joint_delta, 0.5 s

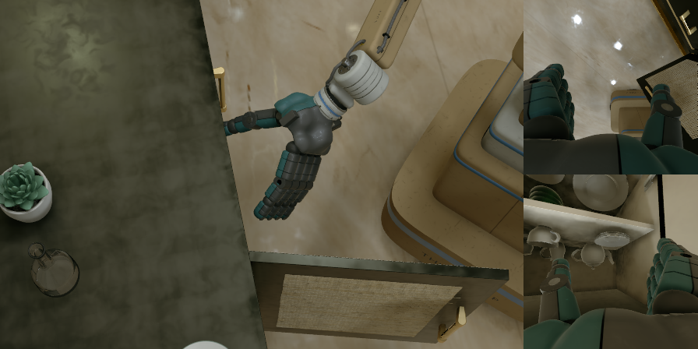R joints -15 27 122 -10 -54 -43, 471 -454 147, 73 -36 -58, 45 89 1, 156, tips 0 -96 181, 43 93 184, 14 93 184, -14 93 184, -43 93 184. L joints 58 17 66 19 -115 100, 675 241 250, 0 0 -100, 0 -100 0, 156, tips 0 97 180, 43 -93 183, 14 -93 183, -14 -93 183, -43 -93 183. Torso joints 303. Camera 960 -128 1653, -30 -19 -93, -56 83 1

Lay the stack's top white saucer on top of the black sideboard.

R632534343508519635500t500500500i500500500m500500500r500500500l500500500 L500500501500500500500
